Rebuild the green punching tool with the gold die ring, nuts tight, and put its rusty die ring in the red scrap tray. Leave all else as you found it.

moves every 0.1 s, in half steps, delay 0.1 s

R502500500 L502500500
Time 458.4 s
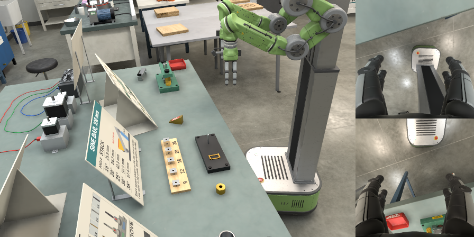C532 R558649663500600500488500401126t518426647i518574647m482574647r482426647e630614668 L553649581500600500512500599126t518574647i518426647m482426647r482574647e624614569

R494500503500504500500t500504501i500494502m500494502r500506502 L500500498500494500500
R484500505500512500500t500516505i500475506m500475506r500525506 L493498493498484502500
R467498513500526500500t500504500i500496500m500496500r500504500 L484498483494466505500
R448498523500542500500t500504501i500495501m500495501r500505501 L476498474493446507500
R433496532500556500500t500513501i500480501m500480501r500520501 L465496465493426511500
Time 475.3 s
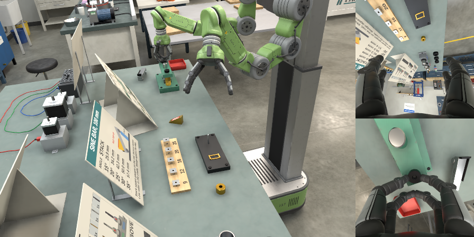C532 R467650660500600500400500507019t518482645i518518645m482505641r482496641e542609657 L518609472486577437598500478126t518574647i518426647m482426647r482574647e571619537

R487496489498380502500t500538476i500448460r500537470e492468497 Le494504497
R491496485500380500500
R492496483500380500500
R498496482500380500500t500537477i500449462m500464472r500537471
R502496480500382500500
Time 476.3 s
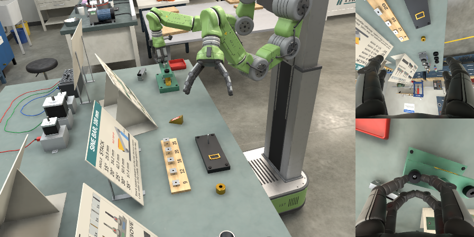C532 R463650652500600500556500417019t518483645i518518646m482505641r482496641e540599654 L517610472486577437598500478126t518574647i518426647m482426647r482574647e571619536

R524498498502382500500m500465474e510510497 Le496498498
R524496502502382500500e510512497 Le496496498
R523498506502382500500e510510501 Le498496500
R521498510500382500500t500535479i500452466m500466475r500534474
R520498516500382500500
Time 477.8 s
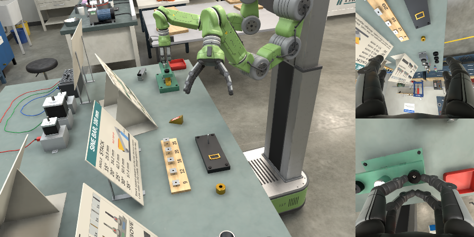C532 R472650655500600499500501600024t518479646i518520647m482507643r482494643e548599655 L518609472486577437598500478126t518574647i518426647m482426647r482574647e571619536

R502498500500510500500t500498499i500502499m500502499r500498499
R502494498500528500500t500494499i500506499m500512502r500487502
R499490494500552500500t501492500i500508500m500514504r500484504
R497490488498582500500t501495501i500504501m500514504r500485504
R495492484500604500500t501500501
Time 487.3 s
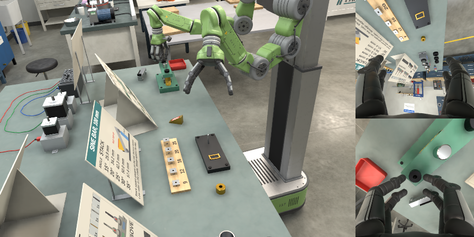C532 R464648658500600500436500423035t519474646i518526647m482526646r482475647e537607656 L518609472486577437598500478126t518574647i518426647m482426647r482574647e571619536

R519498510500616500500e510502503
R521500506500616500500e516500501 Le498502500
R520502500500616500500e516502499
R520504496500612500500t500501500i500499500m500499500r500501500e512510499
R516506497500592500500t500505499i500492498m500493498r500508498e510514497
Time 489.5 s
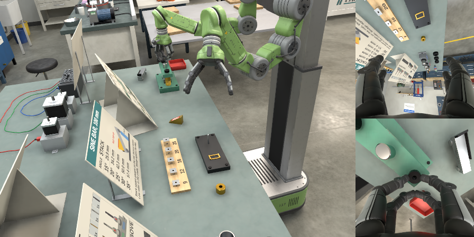C532 R470649659500600500416500554020t519482646i518518646m482505641r482496641e543610656 L518609472486577437598500478126t518574647i518426647m482426647r482574647e571619536

R484498503498394500500t500536479m500467475r500533474
R484496499498384500500
R484496495500384502500t499535480i500451466m500467476r500533475e490470499 Le498502500
R485498491500384502500
R489496489500382500500i500452467m500468477r500532476
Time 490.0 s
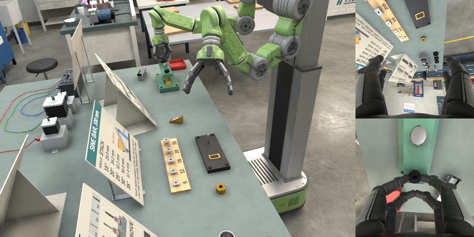C532 R465649660500600500407500462020t519482646i518518646m482505641r482496641e541604657 L517609472486577437598500478126t518574647i518426647m482426647r482574647e571619536

R493496487500382500500
R495498484500382500500
R499496484500382500500t501534481i500452468
R505496484500382502500e499496492
R509498483500384502500m500469478r500531477e503504494
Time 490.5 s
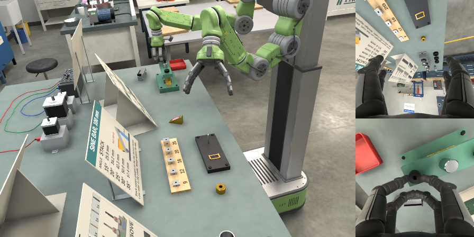C532 R462649656500600500494500400020t518483646i518518646m482505641r482496641e539598655 L518609472486577437598500478126t518574647i518426647m482426647r482574647e571619536

R513498485500384500500t500533481i500453468e503504494
R515498489500382500500e505506493
R519498490502382500500e508510495
R522498496502382500500e510508497
R522498500500382500500e512508499
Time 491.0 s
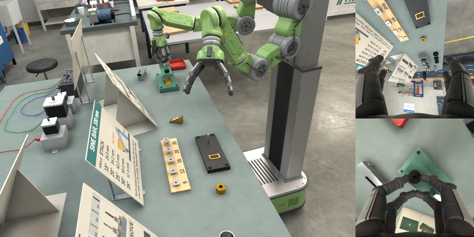C532 R465649651500600500587500450020t518482646i518518646m482505641r482496641e541600653 L518609472486577437598500478126t518574647i518426647m482426647r482574647e570620536

R522498504500382500500e512508501
R521498508502384500500e510512501 Le498498498
R519498512502384500500e508514503 Le498496500
R518498517500382500500e508514505 Le498496500
R514498519500382500500e507510505 Le498496500
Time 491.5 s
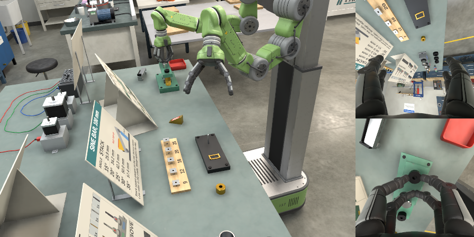C532 R470649651500600500576500565020t518482646i518518646m482505641r482496641e546603654 L518609472486577437598500478126t518574647i518426647m482426647r482574647e571619536

R510498521500388500500t500534481i500452467r500532477e503504506
R506496518500408500500e501500506
R503498514500434500500t500527487i500461478m500475484r500525484e500496504
R501498510500466502500t500509497i500485495m500491496r500509496e498496502
R501498506500490502500t500499500i500500501m500500501r500501500e498498500
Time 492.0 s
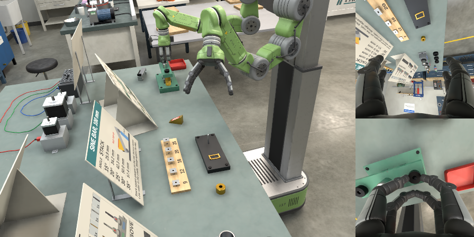C532 R472649655500600500505500600020t518482646i518518646m482505641r482496641e547604655 L518609472486577437598500478126t518574647i518426647m482426647r482574647e571619536

Ri500501500m500501500r500499500
R502498502500504500500t500502499i500499500m500499499r500501499
R502500500500506500500t500501499i500500499m500499499r500501499
R502498500500510500500t500498499i500503499m500502499r500498499
R502496498500528500500t500493500i500507499m500512502r500487502
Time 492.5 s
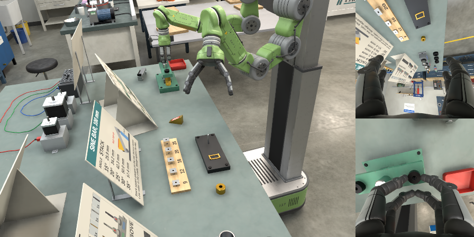C532 R472649655500600500502500600025t518479646i518520647m482507642r482493642e547603655 L518609472486577437598500478126t518574647i518426647m482426647r482574647e571619536

R501492494500552500500t500492500i500507500m500515503r500485503
R497492488500582500500t500495501i500504501m500514504r500486504
R495494486500606500500t500500501m500509503r500491503
R491496485500614500500t500502500i500499500
R487498487500616500500m500503501r500497501e482506496
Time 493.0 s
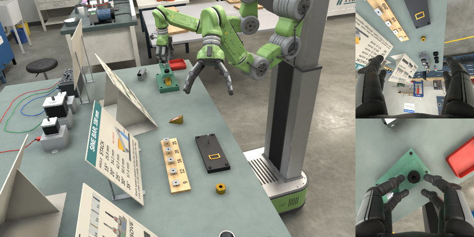C532 R471648653500600500558500581039t518472647i518527647m482523646r482478646e545606654 L518609472486577437598500478126t518574647i518426647m482426647r482574647e571619536

R485498493500616500500t500501500r500498500e484498497
R486498497500616500500e484498497
R486498501500618500500e484500499
R484498503500618502500
R487500507500616502500e484502501
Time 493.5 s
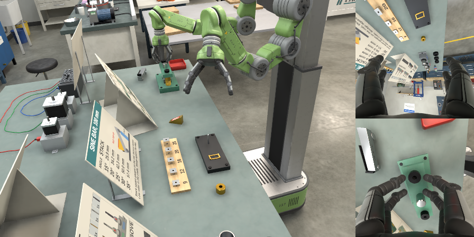C532 R466647651500600500599500484036t518474647i518526646m482525647r482474647e540606653 L518609472486577437598500478126t518574647i518426647m482426647r482574647e571619536

R487498511498616500500e486494505
R491498515498618500500e486498505
R495500516500618500500e488506505 Le498500498
R498496518500616500500e495502507
R502498520500616500500e499498506
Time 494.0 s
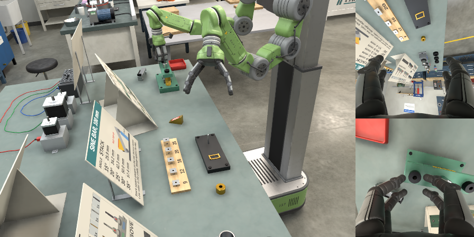C532 R463648654500600500530500405036t518474647i518526646m482525647r482474647e537607654 L518609472486577437598500478126t518574647i518426647m482426647r482574647e571619536

R506498520500616500500e503498506
R510500517500616500500e505500506
R513500515500616500500e508502505
R515498513500618500500e508504503
R517498509500618500500e508504503
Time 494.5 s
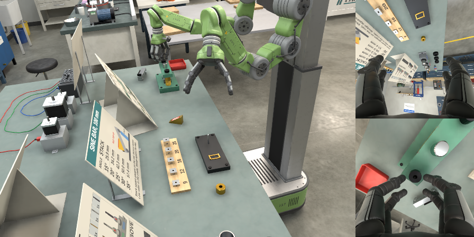C532 R464648659500600500428500430036t518474647i518526646m482525647r482474647e538607656 L518609472486577437598500478126t518574647i518426647m482426647r482574647e571619536

R519498506500616500500e512502501
R522502500500616500500e514502499
R520504496500612500500t500502500i500498500m500499500r500501500e514506499
R516506497500592500500t500505498i500493498m500493498r500507498e510510497
R512504497500566500500t500502500i500498500m500498500r500502500
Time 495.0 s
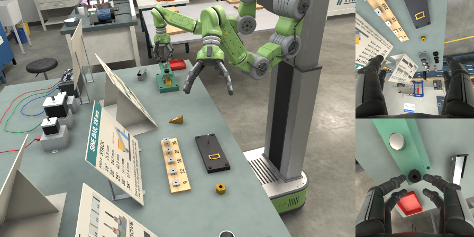C532 R469648660500600500405500532035t518474647i518525646m482525647r482474647e543608657 L518609472486577437598500478126t518574647i518426647m482426647r482574647e571619536

R506502497500536500500t500504500i500496500m500496500r500504500
R504500500i500497501m500497501r500503501
Rt500504500m500496500
Rt500499500i500496500m500495500r500504500
Ri500501500m500496500r500505500
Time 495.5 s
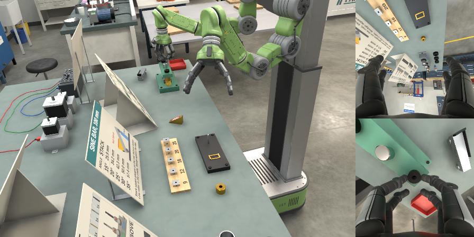C532 R470649659500600500420500560025t518479647i518520647m482519646r482480647e544610656 L518609472486577437598500478126t518574647i518426647m482426647r482574647e571619536

Rt500517493i500477490m500478490r500523490
Rt500533484i500457474m500460474r500541474
Rt500541474i500447458m500454460r500546460
Rm500462468r500538468
Rt500540474i500447458m500462469
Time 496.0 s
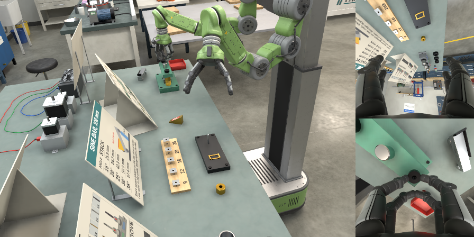C532 R470649659500600500420500560020t518482646i518518646m482505640r482495641e544610656 L518609472486577437598500478126t518574647i518426647m482426647r482574647e571619536

Rt501537477i500449462m500464473r500536472
Rt501538477i500449461m500464472
R500498498500496500500t501537477i500450462
R496498500500476500500t500532482i500455471m500470479r500531479
R492498501498450500500t500527487i500461478m500476485r500525485
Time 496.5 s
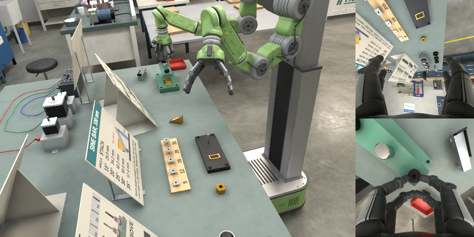C532 R470649660500600500419500559019t519482645i518517645m482504641r482495641e544610656 L518609472486577437598500478126t518574647i518426647m482426647r482574647e571619536

R488498501498418500500t500524489i500465482m500479489r500521488
R484496501500394500500t500522490i500468484m500482490r500518490
R484498497500384502500t500521491i500470485m500484491r500517491
R485498493500380502500t500520492i500471486m500485492r500515492
R487498489500380500500t500519493i500472488m500486493r500514493
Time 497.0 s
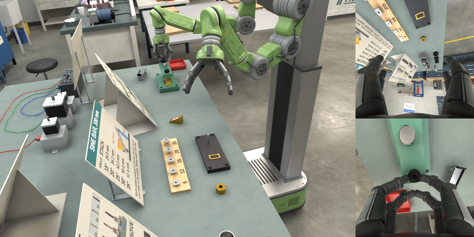C532 R466649660500600500404500474020t518482646i518518646m482505642r482495642e541604657 L517609472486577437598500478126t518574647i518426647m482426647r482574647e571619536

R489498485500380500500t500518493i500473488m500487493r500513493
R494498482500382500500
R498498482500382500500t500517493m500488494r500512494
R502498482500380500500i500474488
R506498481500380500500i500474489
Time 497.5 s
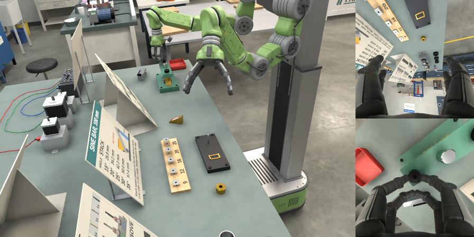C532 R462649657500600500471500404021t518482646i518519646m482505642r482494642e539600655 L517609472486577437598500478126t518574647i518426647m482426647r482574647e571619536

R511500483500382500500e501498492
R515500487500382500500m500489494e503506494
R517498488500380500500e507506493
R519498492500380500500e510508495
R522500496502382500500e512512497 Le496498498
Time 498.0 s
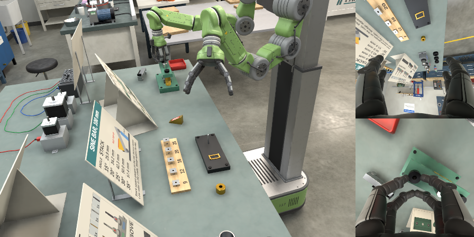C532 R464649652500600500573500432021t518482646i518519646m482505642r482494642e541599654 L518609472486577437598500478126t518574647i518426647m482426647r482574647e571619536

R522500500502382500500e512512497 Le498496500
R522500504500382500500e512512501 Le500496500
R521500508500382500500e512512503 Le500496500
R519500514500382500500e508512503 Le500496500
R516500517500380500500
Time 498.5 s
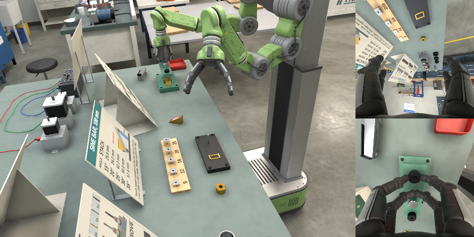C532 R469649651500600500593501536021t518481646i518519646m482505642r482494642e545602653 L518609472486577437598500478126t518574647i518426647m482426647r482574647e571619537

R514500519502382500500
R510500519502386500500
R506498518500406500500
R503498514500432500500e500488504 Le492506497
R501498510500464500500
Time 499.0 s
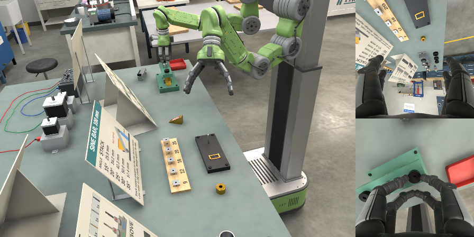C532 R472649654500600500516500599021t518481646i518519646m482505642r482494642e548599655 L518609472486577437598500478126t518574647i518426647m482426647r482574647e572618537

R500498504
R502494502
R502490502
R500494502500500500500
R502498502
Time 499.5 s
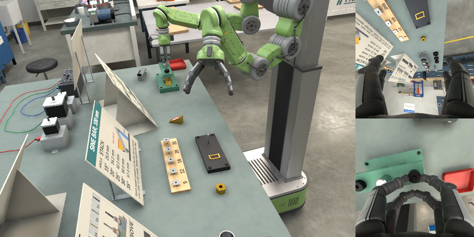C532 R472648655500600500500500600021t518481646i518519646m482505642r482494642e548598655 L518609472486577437598500478126t518574647i518426647m482426647r482574647e571619536

hold
hold
hold
Rt500512496i500482493m500495498r500505498
Rt500507498i500488496m500501501r500499501
R502500500
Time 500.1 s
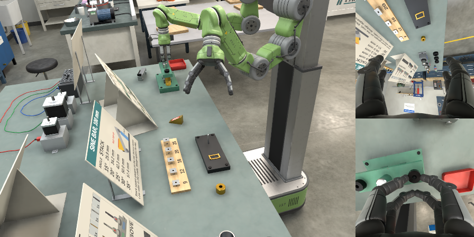C532 R472647655500600500500500600022t518481646i518519646m482506642r482494643e548598655 L518609472486577437598500478126t518574647i518426647m482426647r482574647e571619536

hold
Rt500509497
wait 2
R504490502500504500500
R506480501500510500500e496508500 Le498498500
R512482501500526500500
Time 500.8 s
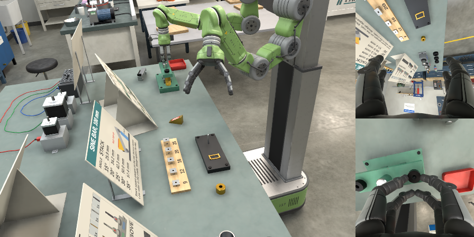C532 R472647655500600500501500600022t518480647i518519646m482507643r482493644e548598655 L518609472486577437598500478126t518574647i518426647m482426647r482574647e571619536

R518490500500546500500
R524494502500568500500t500510497i500487496m500498499r500502499
R530496503500584500500t500512496i500484495m500496498r500504498
R531498505500594500500t500513495i500482494m500493497r500507497
R527500506500596500500t500515494i500479492m500492496r500509496
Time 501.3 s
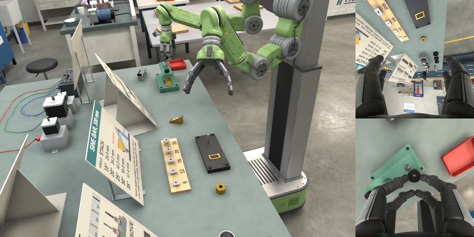C532 R477644656500600500550500587022t518481647i518519647m482507643r482493643e552602655 L518609472486577437598500478126t518574647i518426647m482426647r482574647e571619536

R525500508500598498500t500516493i500477490m500490495r500510495
R523500510500598498500t500518492i500475488m500488493r500512493
R523500514500596498500m500488494
R524500518500596500500t500517493
R522500522500598500500i500476489r500511494
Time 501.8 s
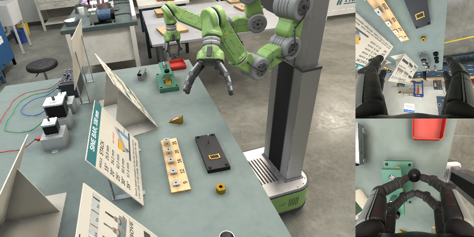C532 R483645658500600500599500513020t518482646i518518646m482505642r482494642e556608656 L518609472486577437598500478126t518574647i518426647m482426647r482574647e571619536

R524506524500598498500
R524520526500596498500
R524540526500594500500
R524564526500586500500
R522582524500574498500e526552502
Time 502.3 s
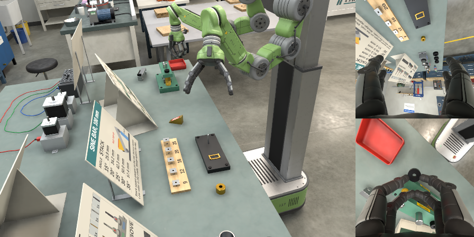C532 R489649665499600500570500429020t518482646i518518646m482505642r482494642e561615657 L518609472486577437598500478126t518574647i518426647m482426647r482574647e571619536

R518590517500550498500
R511588509500530500500e522538498
R505570506500514502500
R502550502
R502530500
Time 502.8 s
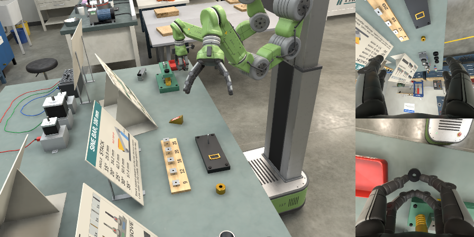C532 R493672669500600499534499406020t518482646i518518646m482505642r482494642e567627657 L518609472486577437598500478126t518574647i518426647m482426647r482574647e571619536

R502516500
R502506500t500514494i500479491m500492496r500508496
R504502500t500509497i500487496m500496499r500503499
Rt500503499i500495499m500499500r500501500
Rt500500499i500501500m500501500r500500499
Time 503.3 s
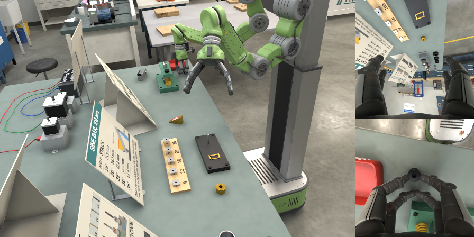C532 R493676669500600500534500406020t518481646i518518646m482506642r482494642e568630657 L518609472486577437598500478126t518574647i518426647m482426647r482574647e571619536

Rt500499500i500501500r500500499
Rt500499500i500502500m500501500r500499500
Rt500498500i500502500m500502500r500498500
Rt500495500i500506500m500508501r500492501
Rt500493500i500508500m500514502r500486502
Rt500496500i500509500m500514503r500486503
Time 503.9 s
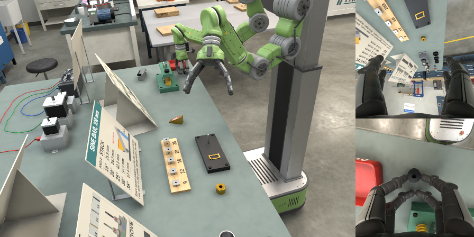C532 R493677668500600500534500406028t518477646i518521646m482509643r482490643e568630657 L518609472486577437598500478126t518574647i518426647m482426647r482574647e571619536

Rt500499500i500507500m500511502r500489503
Rm500507502
Rr500496501
hold
hold
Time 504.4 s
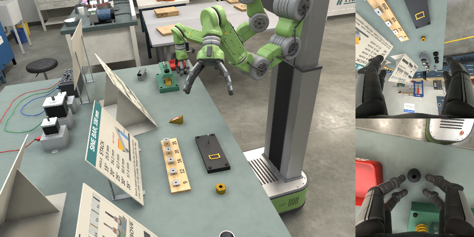C532 R493677668500600500534500406040t518474646i518530646m482525646r482475646e568630657 L518609472486577437598500478126t518574647i518426647m482426647r482574647e571619536

R502488502i500497500
R500474500500502500500i500496500
R498450496500506500500
R495430492500514500500
R488412479500532500500
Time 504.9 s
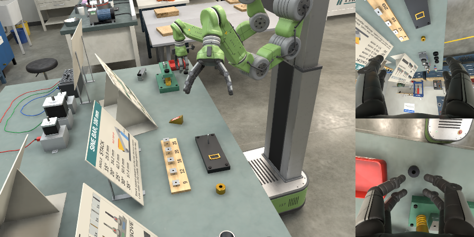C532 R492669668500600500531500405037t518474646i518527646m482525647r482474646e567628657 L518609472486577437598500478126t518574647i518426647m482426647r482574647e571619536

R479404466500554500500
R472404452500574498500
R467412441500590498500
R466432437500596500500
R470454436498596500500
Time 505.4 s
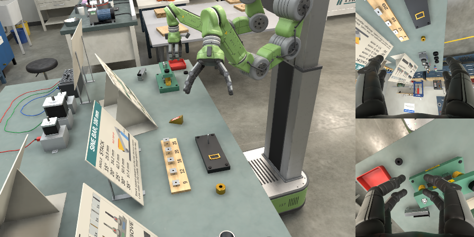C532 R485645656500600501468501405037t518474646i518526646m482525647r482474646e558612655 L518609472486577437598500478126t518574647i518426647m482426647r482574647e571619536

R474476434498598500500i500499500
R476490432498600502500
R476498430498600502500
R478500430498596502500
R482500435498586502500
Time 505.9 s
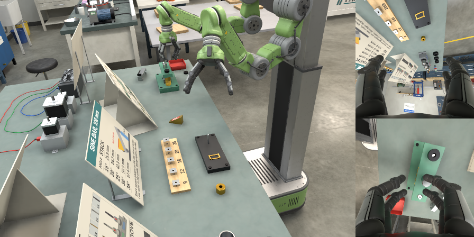C532 R477641637500600500405500470036t518474646i518526646m482525647r482474646e549606649 L518609472486577437598500478126t518574647i518426647m482426647r482574647e571619536

R487498443498572502500
R490500461498550500500
R496504478498530500500e491498491
R499518492500514502500e502506496
R502532500500504502500e506518499
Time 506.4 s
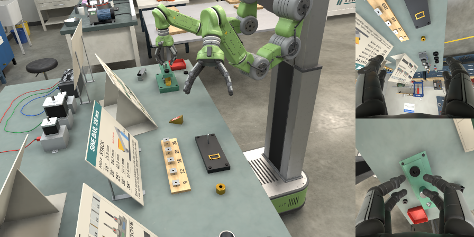C532 R474641625500600500402500520036t518474646i518526646m482525647r482474646e544605644 L518609472486577437598500478126t518574647i518426647m482426647r482574647e571619536

R502538502e506522501
R502534502e504520502 Le496498498
R502522502e502514502 Le498496500
R502510502
R502504502
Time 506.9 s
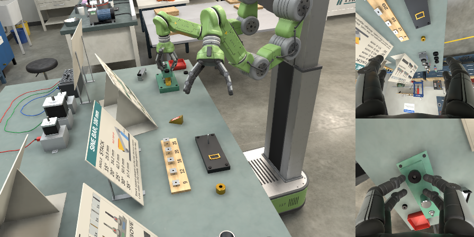C532 R474650625500600500402500520036t518474646i518526646m482525647r482474646e546610644 L518609472486577437598500478126t518574647i518426647m482426647r482574647e571619536

hold
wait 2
Rt500502500i500498500m500497500r500502500
Rt500508500i500492500m500491500r500508500
Rt500512500i500489500m500488500r500512500
Rt500506500i500495500m500496500r500505500
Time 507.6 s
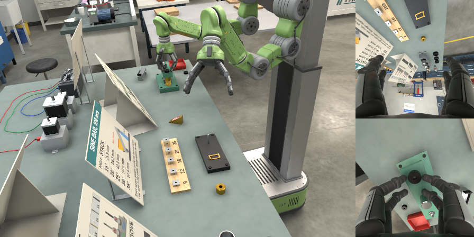C532 R474650625500600500402500520027t518479647i518522646m482521647r482478647e546610644 L518609472486577437598500478126t518574647i518426647m482426647r482574647e571619536

Rt500511495i500483493m500483493r500516493
Rt500526486i500462478m500465478r500535479
Rt500538474i500448459m500453461r500547462
Rt500538475i500448459m500463469r500537470
R500496502500498500500t501540474i500447458m500462468r500538469
